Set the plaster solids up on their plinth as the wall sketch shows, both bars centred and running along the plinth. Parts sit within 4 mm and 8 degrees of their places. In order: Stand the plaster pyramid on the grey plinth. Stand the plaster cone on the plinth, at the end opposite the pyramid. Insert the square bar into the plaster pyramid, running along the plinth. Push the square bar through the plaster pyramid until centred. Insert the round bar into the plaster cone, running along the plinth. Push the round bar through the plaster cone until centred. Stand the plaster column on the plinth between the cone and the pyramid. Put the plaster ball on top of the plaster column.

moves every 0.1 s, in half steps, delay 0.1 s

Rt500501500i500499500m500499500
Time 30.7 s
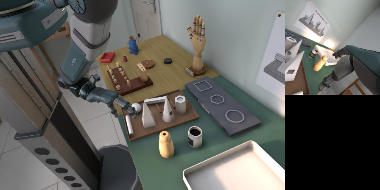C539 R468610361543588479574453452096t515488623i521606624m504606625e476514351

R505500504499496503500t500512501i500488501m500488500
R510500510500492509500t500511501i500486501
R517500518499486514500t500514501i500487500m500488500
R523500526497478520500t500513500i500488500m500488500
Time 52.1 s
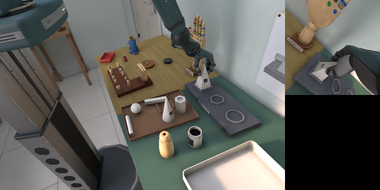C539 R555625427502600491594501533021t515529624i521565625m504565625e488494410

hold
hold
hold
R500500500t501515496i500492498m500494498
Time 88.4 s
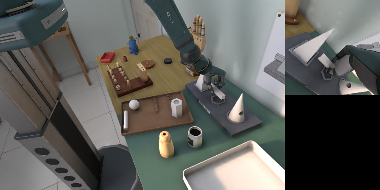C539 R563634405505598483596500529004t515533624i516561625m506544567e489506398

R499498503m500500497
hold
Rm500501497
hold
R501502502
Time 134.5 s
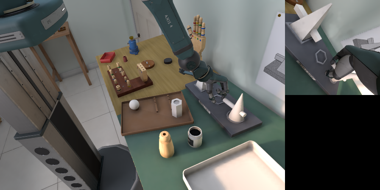C539 R562633387510595471594501535015t515525624i515568625m506543574e489504390

R506500478500504500500
hold
hold
hold
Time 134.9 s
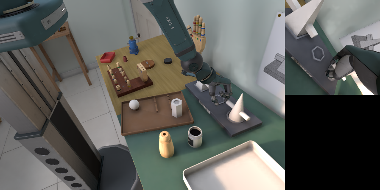C539 R563633384510595471594501534015t515525624i515568625m506543574e489505388

R490494507503502501500t500488500i500512500
R475488513504504500500t500486500i500514500
R458482511511512499500t500488500
R441478504516520500500
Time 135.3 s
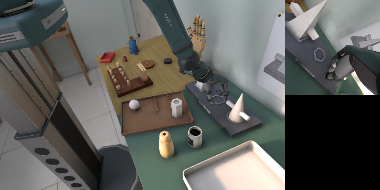C539 R558631387509596475595499530034t515513624i515581626m506543574e490500389

R429474499520524503500
R425470500520528503500
R425470500522528502500
R425472500522528502500
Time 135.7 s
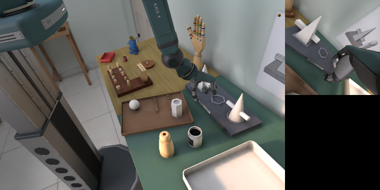C539 R542625387504599488599497510036t515511624i515582625m506543574e489488388

R422474499522530502500
R422476499522530502500
R427484499520528503500
R432492500517524502500
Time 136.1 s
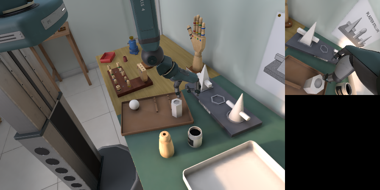C539 R526620388502600503599498489036t515511624i515582625m506543574e488480386

R448506501514520501500
R466514500510514501500
R484514500
hold
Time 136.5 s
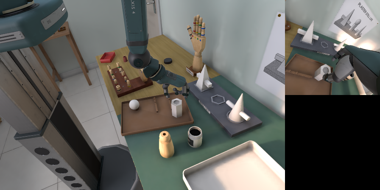C539 R518622388502599510598500478036t515511624i515582625m506543574e489482385

hold
hold
hold
R500514500
R500528500
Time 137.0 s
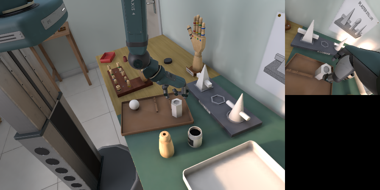C539 R518623388502599510598500478036t515511624i515582625m506543574e489483385

R498538501
R500540500
R497536499
R499526498
